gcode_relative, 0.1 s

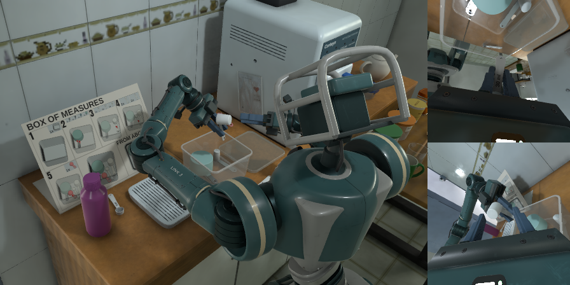R 454 -67 254, 64 77 -5, 56 -51 -65, 60. L 493 -10 199, -39 -58 -72, 63 -73 25, 19. Base. Camera -430 598 956, 68 -43 -59, -49 -87 6

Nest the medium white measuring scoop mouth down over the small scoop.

T1 G91 G1 X5.1 Y2.2 Z0.1 A-0.2 B2.2 C-1.5 S59.7
T2 G91 G1 X3.0 Y-1.1 Z-1.0 A0.1 B3.2 C2.4 S10.4
